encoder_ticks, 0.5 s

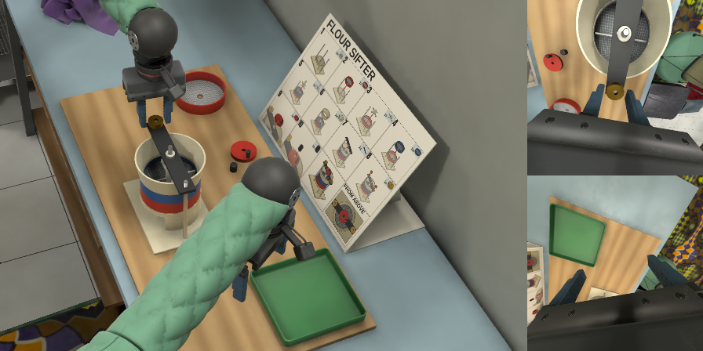R joints 103 28 -94 86 -79 93 91, 858 -53 217, -1 0 -100, -55 -84 0, 110. L joints 131 59 -126 120 107 -81 162, 652 318 195, 0 0 -100, -94 -33 0, 38. Torso joints 562. Base. Camera 779 -906 1369, 5 68 -73, 100 0 7
3218,2363,981,3027,1150,3103,3087,110,3538,2719,619,3411,3270,1128,3896,38,562,0,0,2048

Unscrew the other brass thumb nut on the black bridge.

3219,2363,981,3026,1151,3104,3087,110,3506,2726,660,3409,3263,1107,3382,38,561,0,0,2048
